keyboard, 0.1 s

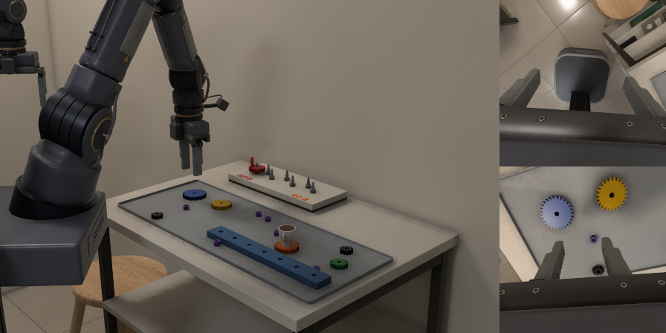R -144 515 1510, 1 100 0, 54 0 -84, 49. L -572 373 1602, 0 100 0, 100 0 3, 110. Base. Camera 615, 0 32 95, 100 1 0

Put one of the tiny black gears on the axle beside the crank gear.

R> a16 f2 s16
